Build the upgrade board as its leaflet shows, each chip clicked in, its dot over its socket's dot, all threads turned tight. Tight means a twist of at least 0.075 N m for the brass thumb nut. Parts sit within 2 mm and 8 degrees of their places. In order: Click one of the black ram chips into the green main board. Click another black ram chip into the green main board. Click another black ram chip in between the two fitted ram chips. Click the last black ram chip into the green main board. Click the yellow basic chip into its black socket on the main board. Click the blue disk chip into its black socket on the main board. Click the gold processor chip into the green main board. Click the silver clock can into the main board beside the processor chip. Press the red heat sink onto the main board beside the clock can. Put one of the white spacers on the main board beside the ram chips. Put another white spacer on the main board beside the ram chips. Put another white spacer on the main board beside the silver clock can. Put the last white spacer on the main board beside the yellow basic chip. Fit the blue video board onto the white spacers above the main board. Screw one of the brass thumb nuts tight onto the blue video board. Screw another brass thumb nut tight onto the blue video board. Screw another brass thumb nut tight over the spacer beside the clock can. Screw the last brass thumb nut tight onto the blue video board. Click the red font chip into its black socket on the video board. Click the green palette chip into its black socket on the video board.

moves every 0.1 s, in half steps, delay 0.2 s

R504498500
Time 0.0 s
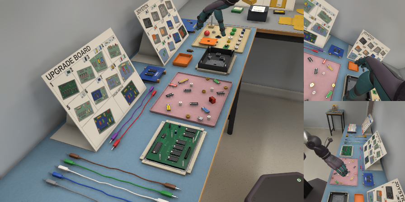C535 R556611541500600500424500565096t515488623i521606624m504606625r487607622l472604602e644507494

hold
R506498504 B500501501
R509498507 B500502502
R511498511500502500500 B500504503
R514498514 B500505504
R518498519 B500506505
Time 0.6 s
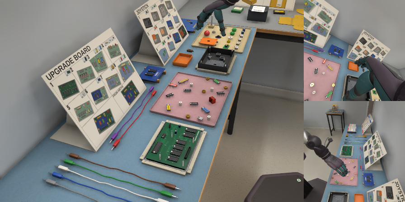C535 R556611541500600500424500565096t515488623i521606624m504606625r487607622l472604602e644507494

R521500522500502500500 B500507505
R523498528500504500500 B501508506
R526498531 B501509507
R528498535501504502500 B500510508
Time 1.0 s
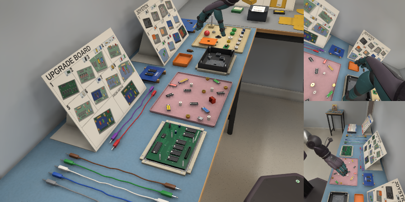C535 R556611540500600500424500565096t515488623i521606624m504606625r487607622l472604602e642507492

R533498537501504502500 B500511509
R536498540501504502500 B500512509
R537500544500506500500 B501513510
R538500548500506500500 B500513511
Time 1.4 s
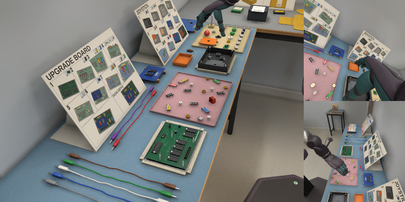C535 R556611539499600500424499565096t515488623i521606624m504606625r487607622l472604602e641507489

R540500550500506500500 B500514512
R545498553500506500500 B500515512
R547498555500506500500 B501516512
R544498556500506500500 B501516512
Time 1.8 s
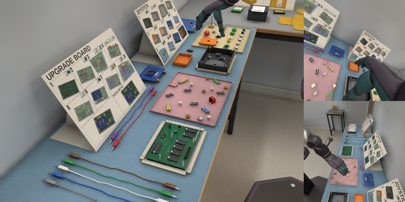C535 R555611539500600500424500565096t515488623i521606624m504606625r487607622l472604602e639507486

R547500559500506500500 B501516513
R549498561500508500500 B500517514
R552498560500508500500 B500517514
R551498561500508500500 B500517514
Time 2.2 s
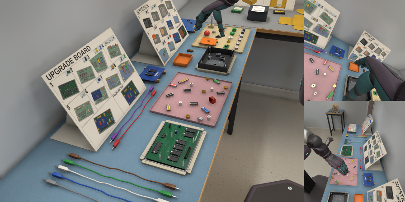C535 R555611539500600500424500564096t515488623i521606624m504606625r487607622l472604602e636507482

R551500561500506500500 B501517514
R550500564500508500500 B501518514
R552498564 B501518514
R551498563500508500500 B500518514
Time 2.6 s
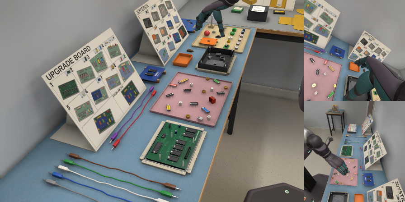C535 R555611539500600500424500565096t515488623i521606624m504606625r487607622l472604602e633507479

R552498563500508500500 B500518514
R551498561500508500500 B500517514
R548498562500506500500 B501517513
R547498561500506500500 B501517513
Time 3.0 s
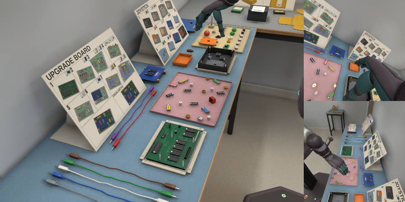C535 R555611539500600500424500565096t515488623i521606624m504606625r487607622l472604602e631508475

R546498559500506500500 B501516513
R545500556500506500500 B500515513
R546500554500506500500 B500515512
R544498553500506502500 B500515511
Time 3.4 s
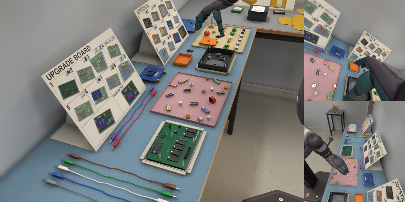C535 R555611539500600500423500564096t515488623i521606624m504606625r487607622l472604602e629509473

R541498549500506502500 B501514511
R538500546500506500500 B501513510
R537500546500506500500 B500512510
R533498543502506500500 B500511509
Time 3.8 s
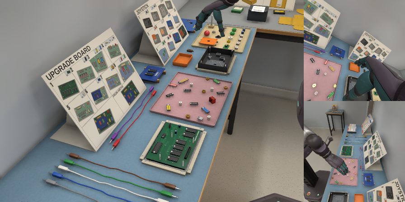C535 R555611539500600500423500564096t515488623i521606624m504606625r487607622l472604602e628510470

R532498537 B500510508
R527498534500504500500 B500510507
R525500530500504500500 B500509507
R522498526 B501507506
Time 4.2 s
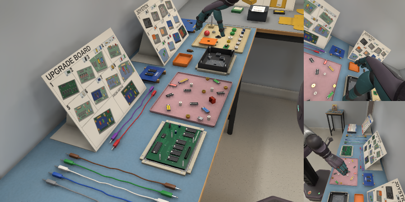C535 R555611539500600500424500565096t515488623i521606624m504606625r487607622l472604602e627510468

R520498523 B501506505
R518498521500502500500 B500505504
R513498515 B500504503
R513498509 B500502502
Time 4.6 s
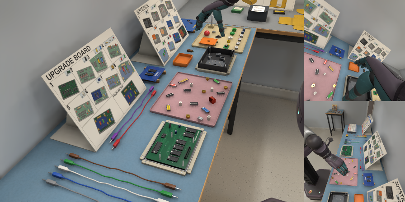C535 R555611540500600500424500564096t515488623i521606624m504606625r487607622l472604602e626511467

B500501501
hold
hold
hold
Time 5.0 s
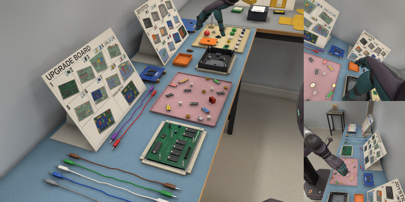C535 R556611540500600500424500565096t515488623i521606624m504606625r487607622l472604602e626511467

hold
Ri498500500m500487500r500495501
Ri496500500m500461491r500472499l501485506
Ri495500500m501443468r501440477l505454502
Rm502452453r502440452l507436478
Ri498500500m502475459r504464447l506451454
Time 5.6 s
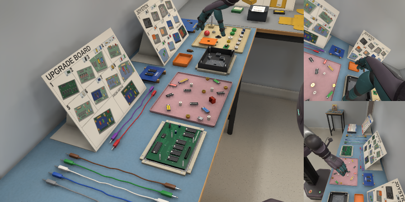C535 R556611540500600500424500565084t515488623i518606624m504568616r486576620l473587609e626511467

Rl504479458
Rm501499492r500500487l501499476
Rm500500498
R502500500r500500499
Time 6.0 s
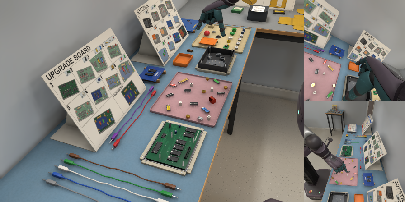C535 R556611540500600500424500565072t515488623i516605624m506543575r490540567l478539562e626511467

R502508500l501500498e500510500
R502520500e500522500
R502536498e500538500
R502550498e500548500
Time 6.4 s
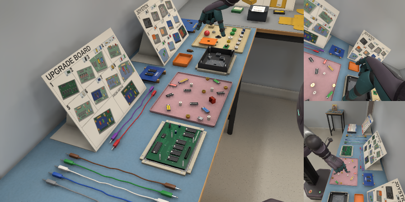C535 R556613540500600500424500565072t515488623i516605624m506543574r490540566l479539560e626513467

R502562498e498556504
R502564498e498558506
R502560498e500556504
R502556498e500556502
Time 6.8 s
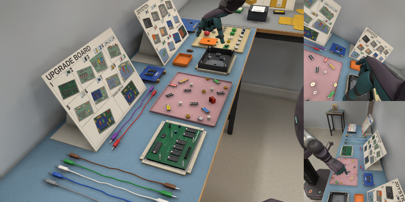C535 R556623540500600500424500564072t515488623i516605624m506543574r490540566l479539560e626521468

R502554500e500556500
R502554500e500556500
R500552500e500556498
R502554498e500556500
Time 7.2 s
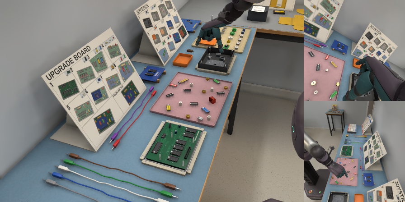C535 R556632540500600500424500565072t515488623i516605624m506543574r490540566l479539560e626530468

R502552498e500556498
R502554498e500556500
R502552498e500556498
R502554498e500556500
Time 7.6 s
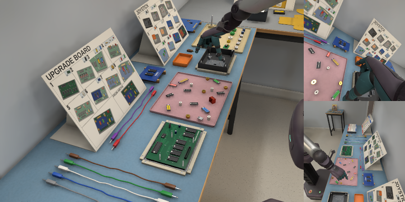C535 R556640540500600500424500565072t515488623i516605624m506543574r490540566l479539560e626539468

R502554498e500556500
R502554500e500556500
R502548500e500554498
R500538500e502550494
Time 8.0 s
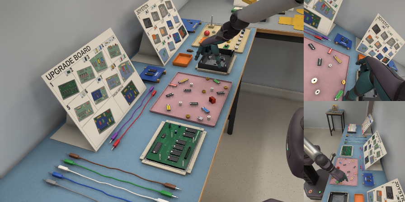C535 R556650540500600500424500565072t515488623i516605624m506543574r490540566l479539560e626548468

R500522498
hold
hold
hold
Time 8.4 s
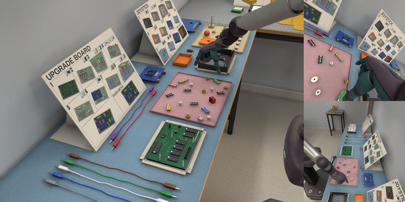C535 R556654540500600500424500565072t515488623i516605624m506543574r490540566l479539560e626554467

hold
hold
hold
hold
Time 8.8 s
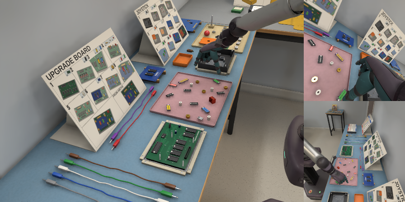C535 R556654540500600500424500565072t515488623i516605624m506543574r490540566l479539560e626554467

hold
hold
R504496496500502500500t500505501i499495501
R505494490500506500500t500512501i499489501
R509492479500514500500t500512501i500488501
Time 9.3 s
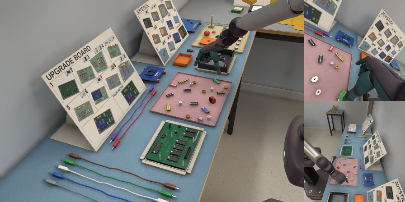C535 R556654540500600500424500565068t515490624i515602625m506543574r490540566l479539560e626554467

R512494469500522500500t500512499i500487495
R515496457500532500500t500511493i500487488
R519498447500538500500t500513486i501487483
R522500439500544500500t500511484i501489487
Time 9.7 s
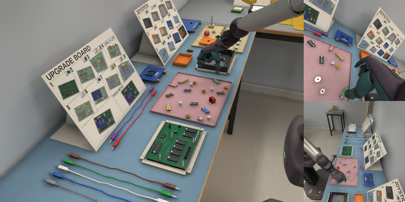C535 R558653535500600499433500574041t515507621i515583617m506543574r490540566l479539560e624552461

R524502436502546500500t501510488i501490493
R524504434500548500500t501512494i501490499
R524506434500548500500t501510498i500495500
R522510435500548500500t501509499i501495500
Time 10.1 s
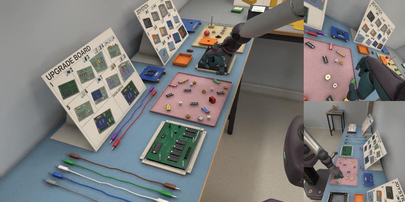C535 R561654526500600500451500587024t516519607i517572608m506543574r490540566l479539560e619549447

R522514437500548500500t500500499i501497498
R520520443500544500500t501508496i503487494m500500497r500501498l500501498
R519524449502540500500t500499500i500498500m500500499r500501500l500501500
R516532461502530500500t500501501m500500501
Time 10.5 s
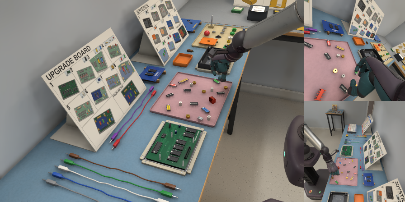C535 R564656516500600499475500597013t517526606i518565606m506543574r490540566l479539559e618548438

R510536473500522500500t501504500i500497501m500500501r500499500l500499500
R507534486t500500501i499502501m500500501r500499500l500499500
R504526494
R502516496500502500500
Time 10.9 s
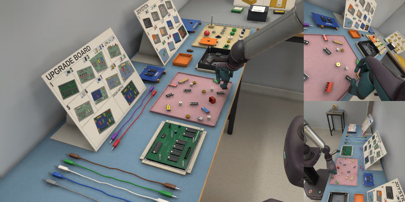C535 R566661510500600500489500599007t518531606i518562606m506543574r490540566l479539559e615548436

hold
hold
hold
hold
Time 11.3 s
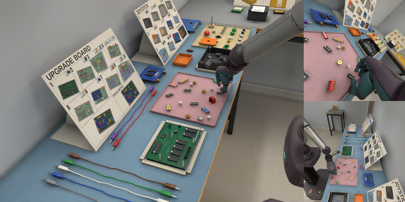C535 R566663510500600500490500599012t517528607i517566608m506543574r490540566l478539559e613549436

R502502500
R500506502
R500510502
R500514502
R500514502500502500500
R500514502
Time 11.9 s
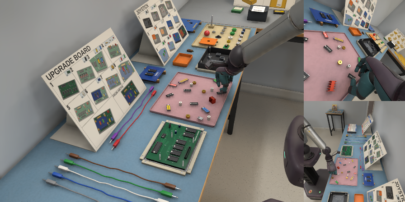C535 R566665510500600500490500599012t517528607i517566608m506543574r490540566l478539559e611549436

R498514502
R500514500
R500514500
R502514500
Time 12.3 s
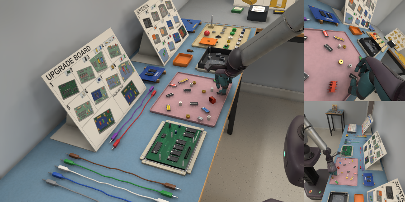C535 R566668510500600500491500600012t517528607i517566608m506543574r490540566l478539559e608550437

R502514500
R502516500
R502514500
R502514500
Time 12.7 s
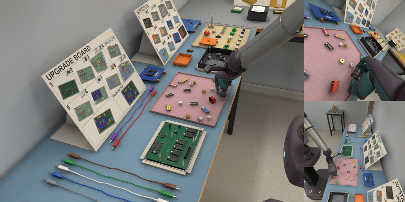C535 R566670510500600500490500600012t517528607i517566608m506543574r490540566l478539559e605551437

R502514500
R502516500
R502514500
R502498500
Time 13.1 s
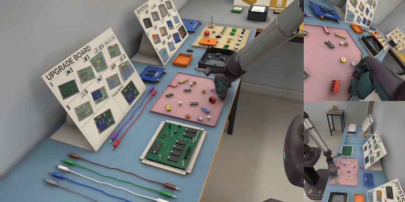C535 R566672510500600500491500600012t517528606i518566607m506543574r490540566l478539559e602552437

hold
Ri500500502
hold
Ri500501501
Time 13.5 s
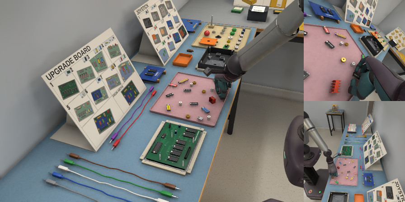C535 R566672510500600500491500600012t517528606i517566607m506543574r490540566l478539559e603552437

hold
hold
R500498500
Rt500505500i500495500
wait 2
Ri501495500
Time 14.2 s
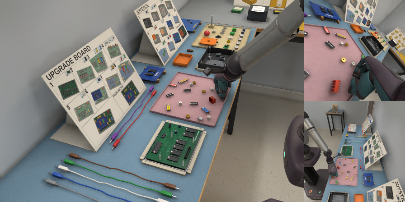C535 R565671510500600500491500600007t517531607i518563608m506543574r490540566l478539559e603552437

Ri501495500
Rt500498499i500499499
Rt501501498i500498498m500500499r500501499l501501499
Rt501503498i500497498m500500497r500500497l501500497
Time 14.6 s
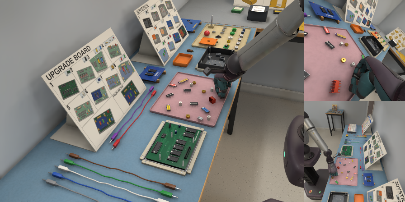C535 R565671510500600500491500600006t517531606i518560608m506543574r490540566l478539559e603552437

hold
Rt500504499i501496499m500500497r500500497l501500497
Ri501495498m500500497r500500497l501501497
Rt500504499m500500497
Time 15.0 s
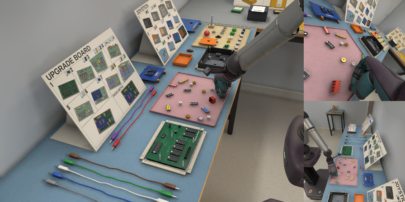C535 R565671510500600500491500600004t518533606i518560608m506543571r490540563l479539556e603552437

Ri501494498m500500497r500500497l500500498
Rt500504498m500500497r500501497l500500498
hold
Rm500500497r500501498l500501498
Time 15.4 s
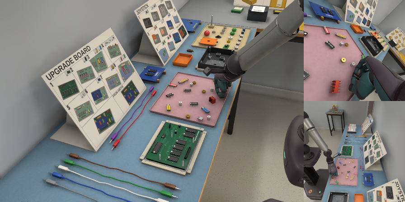C535 R565671510500600500491500600004t518533606i518559608m506544567r490540559l479540553e603552437

hold
R504500500
Rm500501498r499501499l500501499
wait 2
R502488500i501494497m500501499r500502499
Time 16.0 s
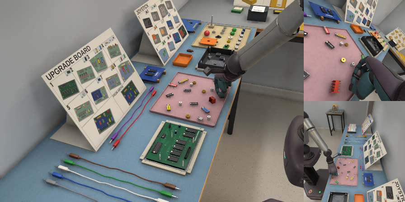C535 R566671510500600500491500600004t518533606i519559608m506544563r490541557l478541551e603552437

R502476498
R497460490500492502500
R491452481500484502500
R484450467500472500500
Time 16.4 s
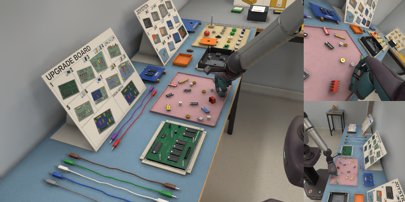C535 R565667510500600500489500599005t518533606i519559608m506545563r490543556l478541551e607550437

R475456455500464500500
R473462446500458500500
R468470440500454500500
R466474438500450500500
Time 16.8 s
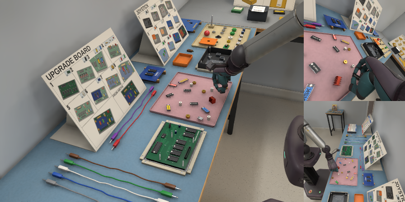C535 R562661504500600500473500596005t518533606i519559608m506545563r490543556l478541551e618548434

R466478438500450500500
R466482438500450500500
R466484438500450500500
R466486436498450500500
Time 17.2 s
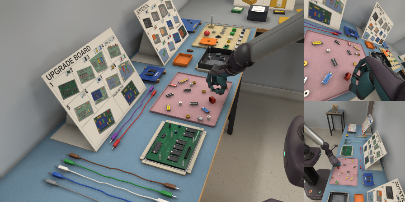C535 R556657494500600500447500585005t518533606i519559608m506545563r490543556l478541551e626547433

R466488436498450500500
R466490436498450502500
R466490438500448502500
R466492438500448502500
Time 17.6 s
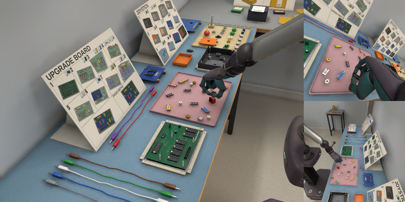C535 R550655483500600500426500567005t518533606i519559608m506545563r490543556l478541551e630547432

R466492436500448500500
R466494436500450500500
R466494436500450500500
R466496436500450502500
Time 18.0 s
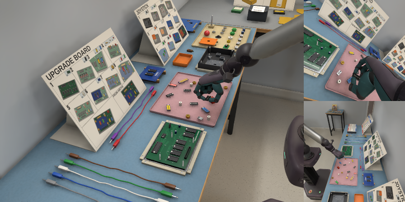C535 R544654472500600500409500541005t518533606i519559608m506545563r490543556l478541551e631546432

R466496436500448502500t500503499i501494496
R466496436500448502500
R464496436498448500500
R464498438498450500500
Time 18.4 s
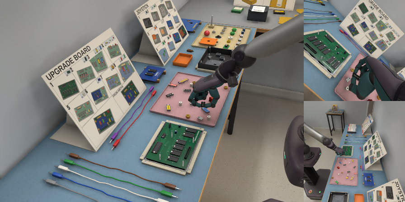C535 R539654463500600501401500517005t518533607i519559608m506545563r490543556l478541551e629547433

R466500438498450500500
R466500438500450502500
R466500438500450502500
R466500438500450502500
